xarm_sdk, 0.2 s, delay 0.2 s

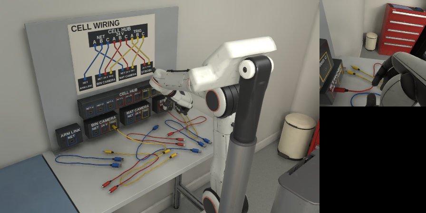R 600 -244 95, 42 -7 -90, -27 -96 -5, 9, tips 24 45 154, 25 89 157, 9 62 103, -14 59 89, -31 56 81. Base. Camera -317 573 772, 69 -55 -47, -62 -79 1
arm.set_servo_cartesian([599.6, -243.6, 94.6, -176.8, -25.1, -17.1])
arm.set_gripper_position(54)
arm.move_thumb(24.0, 45.2, 154.4)
arm.move_index(24.9, 88.8, 156.9)
arm.move_middle(8.7, 61.6, 102.6)
arm.move_ring(-14.1, 58.8, 89.4)
arm.move_little(-30.6, 56.4, 81.1)
base.move(0.0, 0.0, 0.0)

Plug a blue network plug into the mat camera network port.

arm.set_servo_cartesian([601.8, -147.9, 95.2, -171.6, -29.1, -45.5])
arm.set_gripper_position(52)
arm.move_thumb(24.4, 45.2, 154.4)
arm.move_index(24.7, 89.2, 156.7)
arm.move_middle(8.7, 61.6, 105.6)
arm.move_ring(-14.0, 57.6, 93.2)
arm.move_little(-30.1, 55.6, 84.5)
